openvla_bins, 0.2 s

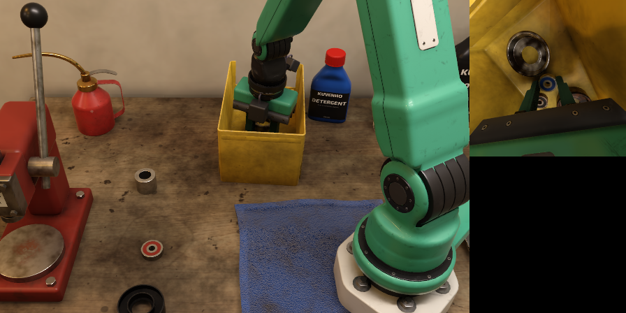R 53 -37 1005, -4 71 71, 92 31 -25, 34. Camera 648, 0 -76 -65

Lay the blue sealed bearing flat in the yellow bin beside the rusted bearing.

128 128 128 128 128 128 114
